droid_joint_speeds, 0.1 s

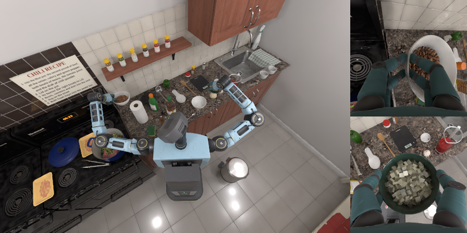R joints 108 64 -75 107 -98 91 -48, 537 -288 350, 58 0 -82, 0 -100 0, 104, tips 19 -59 132, 19 61 131, -19 57 132, -19 -55 132. L joints 87 85 -60 79 -87 84 -71, 507 559 296, 55 -8 -83, 34 -89 31, 0, tips 18 7 130, 19 -8 130, -19 -10 129, -19 4 129. Torso joints 764. Base. Camera -240 -14 1186, 53 5 -85, -1 -100 -7

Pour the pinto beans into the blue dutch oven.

[0.00, 0.00, 0.00, 0.00, 0.00, 0.00, 0.00, 0.21, 0.000, 0.000, 0.000, 0.000, 0.000, 0.000, 0.000, 0.000, 0.000, 0.000, 0.000, 0.000, 0.13, -0.22, 0.18, 0.23, 0.14, 0.25, 0.19, 1.00, 0.000, 0.000, 0.000, 0.000, 0.000, 0.000, 0.000, 0.000, 0.000, 0.000, 0.000, 0.000, 0.000, 0.000, 0.000, 0.00]
